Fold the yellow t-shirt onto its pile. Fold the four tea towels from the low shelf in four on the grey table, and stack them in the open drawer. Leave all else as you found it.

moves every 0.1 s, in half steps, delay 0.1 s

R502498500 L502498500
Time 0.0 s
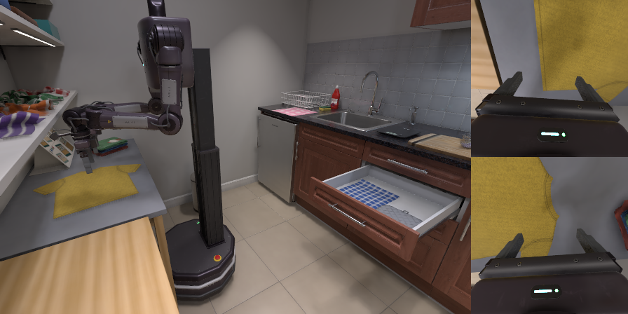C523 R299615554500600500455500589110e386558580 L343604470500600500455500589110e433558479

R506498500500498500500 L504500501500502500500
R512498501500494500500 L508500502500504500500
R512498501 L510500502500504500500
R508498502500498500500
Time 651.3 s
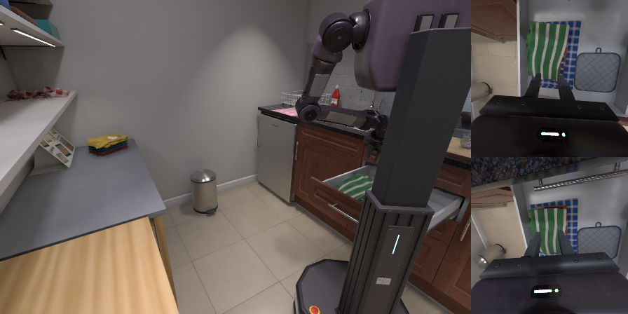C523 R706622532501597524545521413034e713552432 L673621514516593531545521413034e576550492

hold
R498498500e512498509
Re537492516
Re554486522
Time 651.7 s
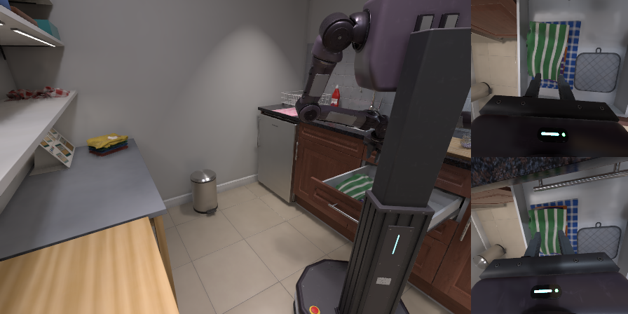C523 R706622532501597524545521413034e715552432 L673621514516593531545521413034e576550492

Re558482525
Re559480529
Re558476531
Re555474535
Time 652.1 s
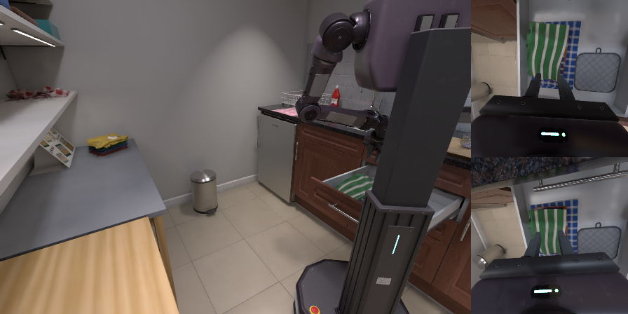C523 R706622532501597524545521413034e728548437 L673621514516593531545521413034e576550492

Re553470536
Re550468539
R498492501500498500500e535474532 L495494503500498498500
R497484505500494498500e514488518 L488486507500496498500
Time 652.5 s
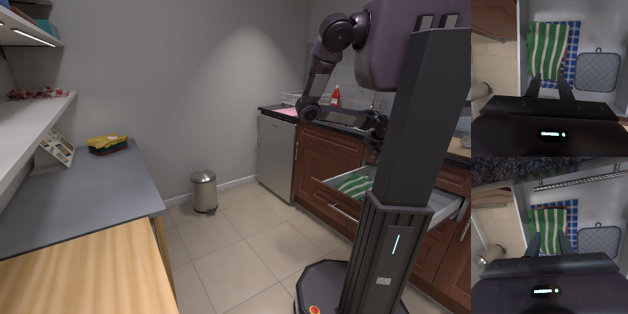C523 R706622532501597524545521413034e740541445 L673621514516593532545521413034e576550492

R493474511503492497500e506496510 L480476514503492497500
R492464516505488495500 L472470520503488495500
R488454522508484492500 L464460528504484493500
R488444530511482490500 L458452535506482493500
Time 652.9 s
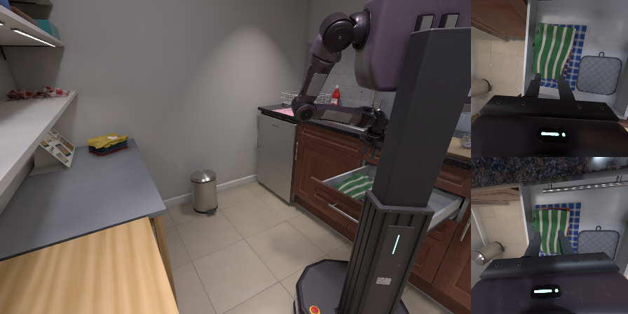C523 R705615535502596527552522418034e742539448 L668616518517592534552521417034e571549492

R488434532511478490500 L455444540508480492500
R485428535511476490500 L452438544506476491500
R484426537513474489500 L452434544506474491500
R482424537513474489500 L454432544509476490500
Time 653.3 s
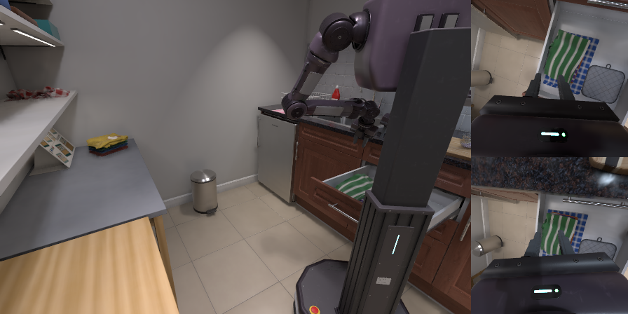C523 R702601543504593536567525430034e743538452 L658603528516589542567521429034e561547491

R484424537511474488500e500496541 L458430545509476490500
R484424539511474490500e504488549 L462430544506476491500
R484424537511476490500e506484549 L466428545506474491500
R484426537513476489500 L470428546509474490500
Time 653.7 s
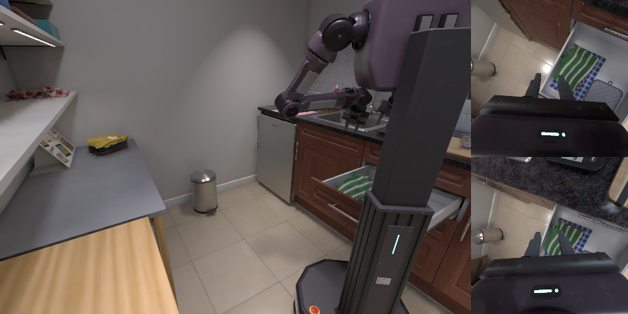C523 R699584552503589546582524448034e744537460 L649587538514586549580519444034e554545489

R484426537513474489500 L474428545509474490500
R484424537511474488500e508476551 L476426546509472490500
R482422537513474489500e519456556 L477422544509472490500
R482424537513476489500e524446553 L477422544509472490500
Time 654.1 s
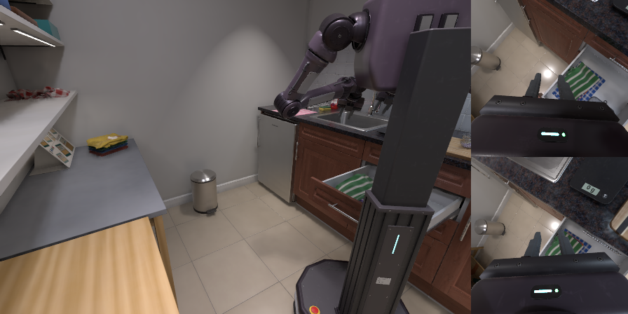C523 R696567561500584555592521468034e745532470 L643571548510581557592515463034e553545489

R483424535511476490500e522442551 L479422542509470488500
R485424535511474490500e519442546 L481418543511470488500
R483424535513474489500e517442539 L479418542511470490500
R482424537513474489500e514440534 L481418541509472490500
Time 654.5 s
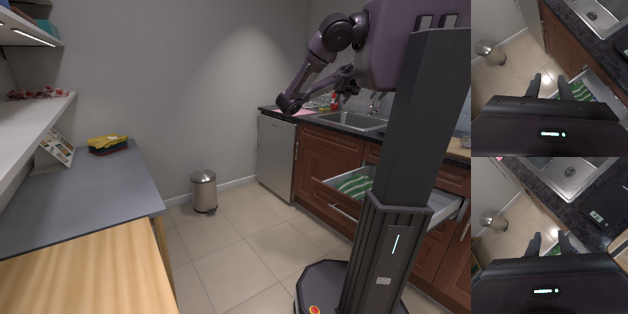C523 R692551569496578562598515488034e750520481 L638553558503576565599509486034e556544494

R483426535511476490500e513440532 L484420537509472490500
R484432529511478490500e510442527 L485426533509474490500
R485442525510480492500e505456520 L487434528506478491500
R486450521508484494500e500474516 L490444522506482493500
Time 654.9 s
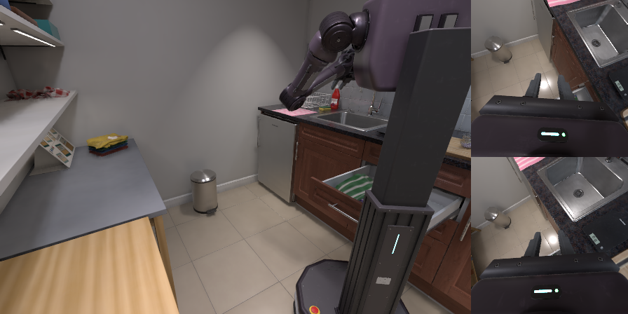C523 R689535577490573567599507507034e753506488 L635536567495572569600501506034e562540503

R490462514505488495500 L494458515505486495500
R491472510505490497500 L493470511503490495500
R495484505 L495482505503494497500
R498490500502498499500
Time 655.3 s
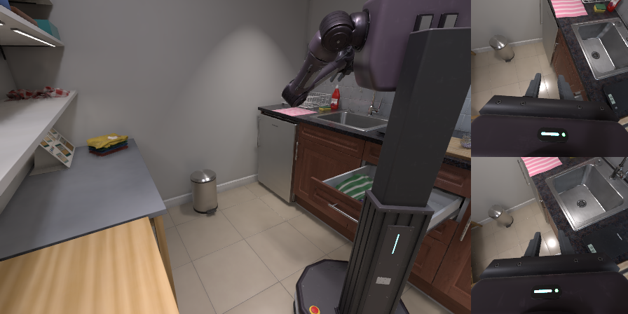C523 R687528581486571569599504516034e753502490 L634528571491571570599496516034e565537509

R499496498 L499498498
hold
hold
B501503503
B503509510
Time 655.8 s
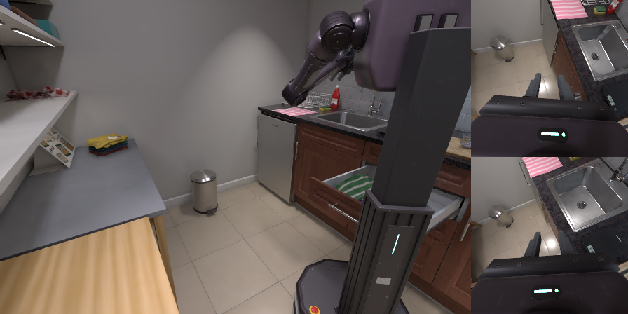C523 R687527581486571569599503517034e753502490 L634527571491570571599496517034e565536510

B507519521
B510528531
B512537541
B514544549
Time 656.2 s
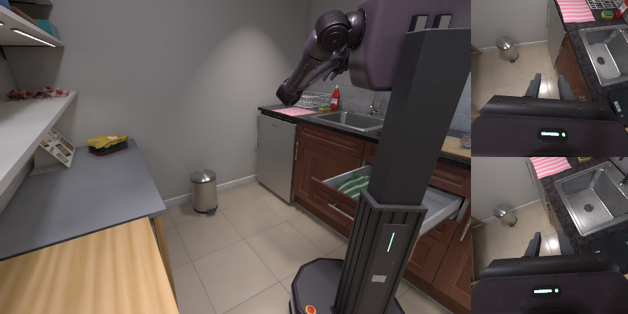C523 R673527586481570569597504522034e742502501 L620527573486570570597497522034e554537508

B516551556
B518556561
L501496494500500500500 B518559565
B519561568
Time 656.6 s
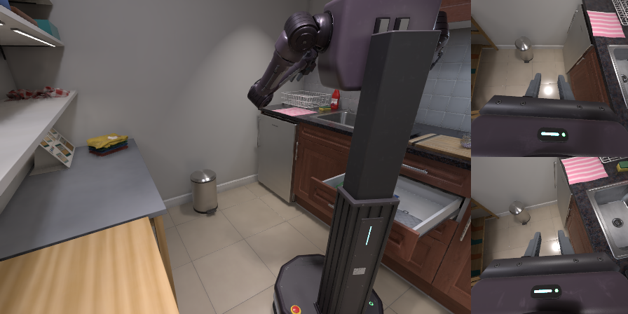C523 R624528600470571564592503539034e708502527 L574528578475570566592496539034e521537503

B519563570
B519563570
B518561568
B518558564
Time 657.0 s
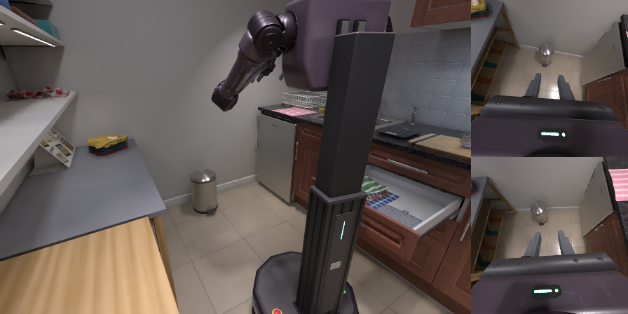C523 R562528605457571556582503557034e661502551 L519527573461571559582497558034e483537488

B517554559
B515548553
B513540546
B511532537
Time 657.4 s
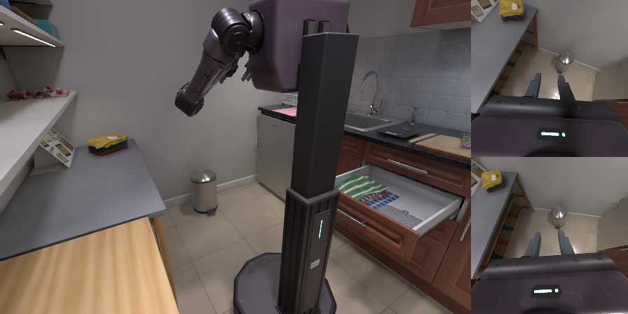C523 R508528597448571548570503572034e616502564 L471527558451571551570496572034e453536469

B508524527
B505516517
B503506507
B503499505
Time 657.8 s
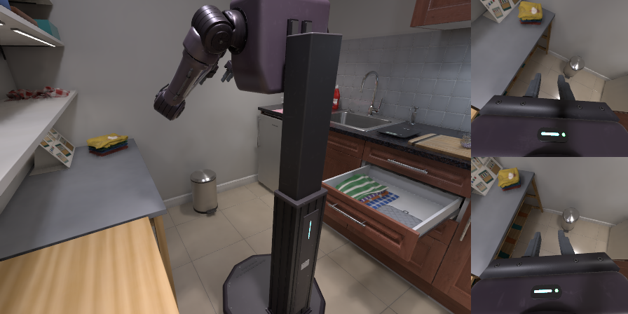C523 R483528590444571543563503578034e594502566 L450527548447571547563496578034e440536457

B506494510
B512490519
B518486527
B524483535
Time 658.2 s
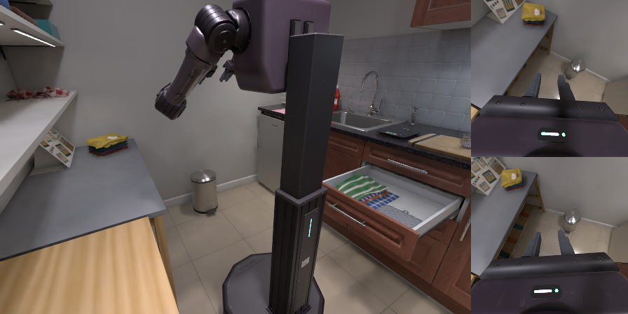C523 R481527592442570541560503580034e590502572 L449527548445570545560496580034e440537457

B528480541
B532476548
B536473554
B540471559
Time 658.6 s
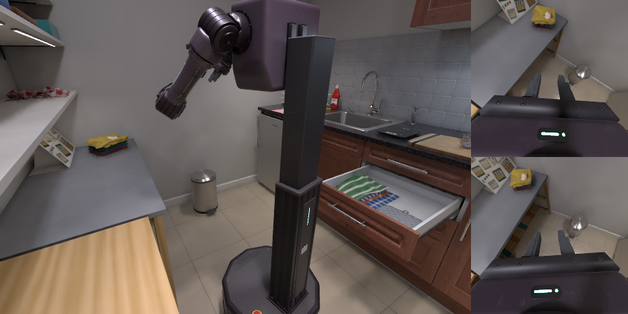C523 R462528599438571533550503587034e574502592 L436528551440571537550496587034e441537460

B543470564
B545468568
B547467570
B549466572
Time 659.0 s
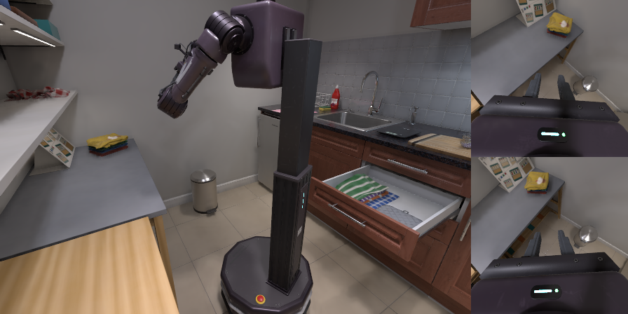C523 R435527604432570520532503595034e546502619 L419527552433570525532497595034e441537463

B550465574
B550465574
B549465573
B548466571
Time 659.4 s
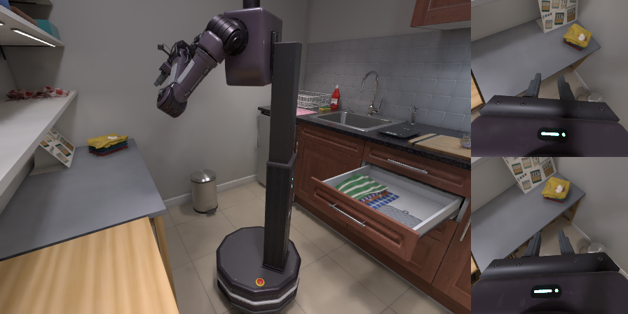C523 R402528603429571504509503600034e506502642 L398527549430570509509497600034e440537467

B546467569
B544469566
B541471561
B537473556
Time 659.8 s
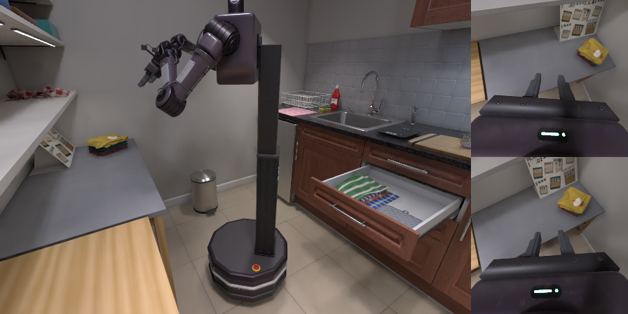C523 R372528595430571489488503599034e465502656 L380527541429570493487497599034e438537470

B533475551
B529478545
B525482537
B520485530
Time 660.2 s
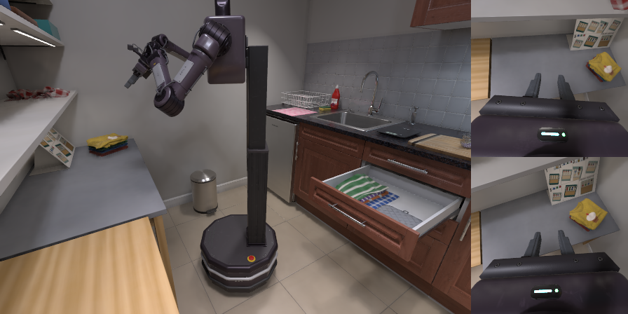C523 R351528585433571478472503596034e434502660 L367527533431571482472497596034e437537472

B514489522
B509493514
B504497506
hold
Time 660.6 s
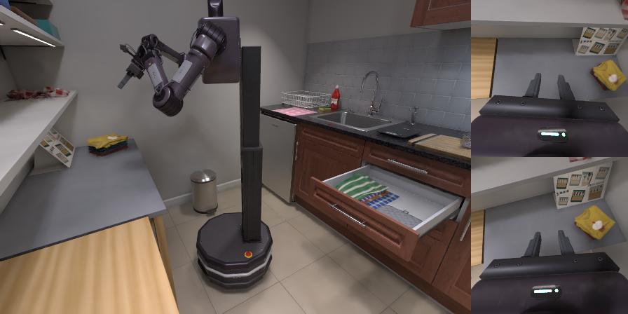C523 R342528579435571473465503594034e419502660 L362527529433571477465497594034e436537473

hold
hold
hold
hold
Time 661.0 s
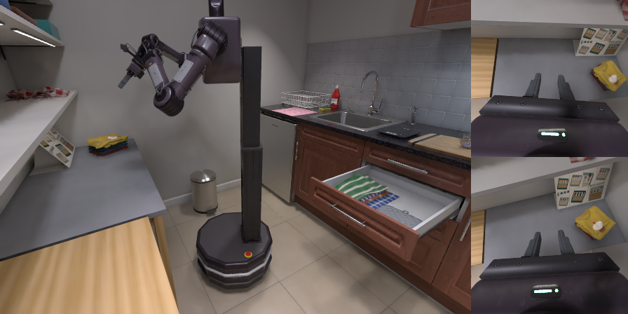C523 R343527579434570473465503594034e419502660 L363527528433570477465496593034e435536473

hold
hold
hold
hold
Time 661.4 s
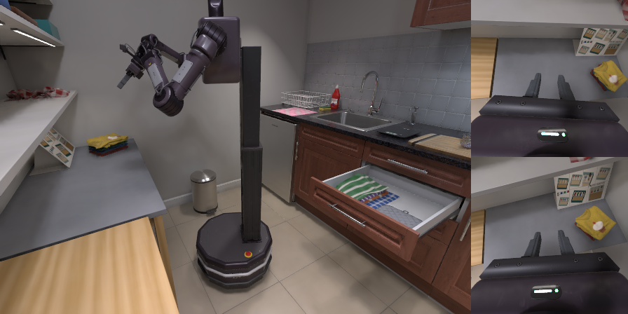C523 R342528579435571473465503594034e419502660 L362527528433571477465497593034e435537473

hold
R503498505
R507498520500504500500e509488513
R514496541502510500500e519470532
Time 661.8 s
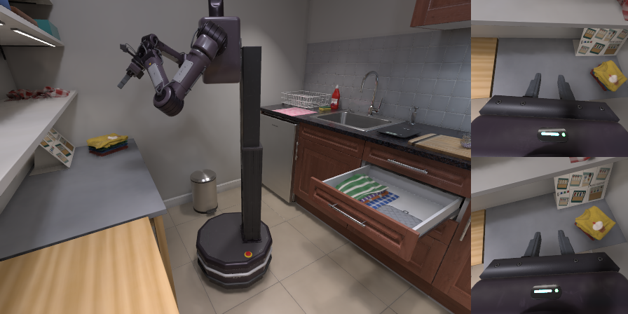C523 R343527579434571473465503594034e419502661 L362527528433570477465497593034e435537473

R522494559501514502500e532458543
R528498567500516500500e540458545
R530500559499514498500e540464539
R523500541498510500500e532476529
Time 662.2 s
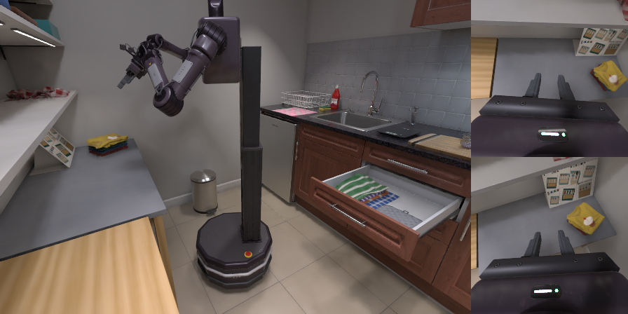C523 R346527591432570480474503597034e426494670 L362527528433570477465496593034e435537473

R512500517
hold
hold
hold
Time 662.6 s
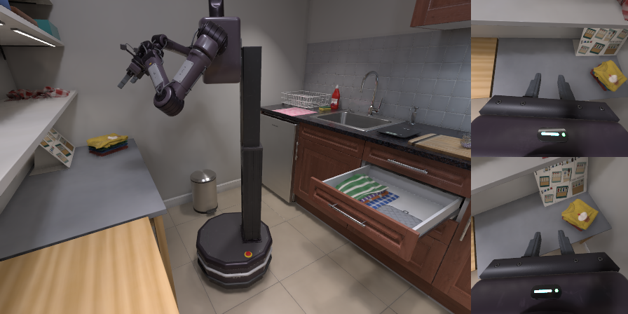C523 R349527597431570482478504598034e431490674 L362527529433570477465497593034e435537473

R502498499
hold
R504498499
R504498499
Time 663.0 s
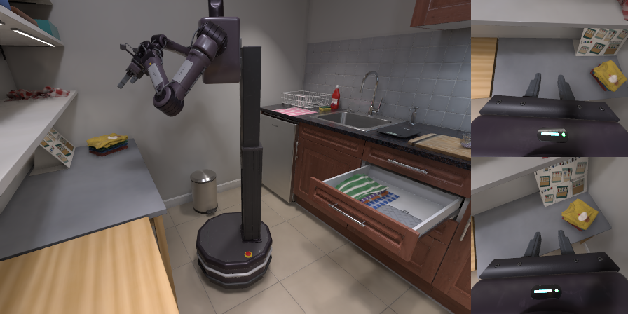C523 R349527597431570482478504598034e431490674 L362527528433570477465497593034e435537473

hold
hold
hold
L502498500
R505498497498500510500 L502498517500506500500
